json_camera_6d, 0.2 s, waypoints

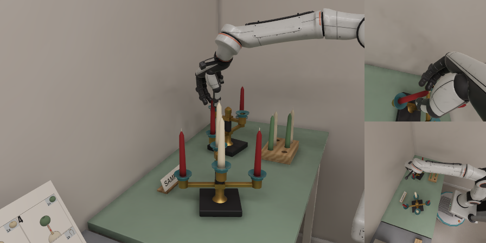R 114 -80 1297, 17 86 48, -52 -33 79, 29, tips 21 41 177, 34 92 178, 9 92 178, -14 57 94, -31 56 84. Base. Camera 627, -3 -94 -34
{"arm": {"position": [0.114, -0.080, 1.297], "rotation": [-0.836, 0.381, -0.394, -0.522, -0.331, 0.786], "gripper": 0.029, "thumb": [0.021, 0.041, 0.177], "index": [0.034, 0.092, 0.178], "middle": [0.009, 0.092, 0.178], "ring": [-0.014, 0.057, 0.094], "little": [-0.031, 0.056, 0.084]}, "base": [0.000, 0.000, 0.000]}

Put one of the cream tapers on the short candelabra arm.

{"arm": {"position": [0.110, -0.108, 1.283], "rotation": [-0.840, 0.382, -0.384, -0.514, -0.340, 0.787], "gripper": 0.032, "thumb": [0.021, 0.040, 0.177], "index": [0.034, 0.093, 0.178], "middle": [0.009, 0.093, 0.178], "ring": [-0.014, 0.057, 0.094], "little": [-0.030, 0.055, 0.085]}, "base": [0.000, 0.000, 0.000]}
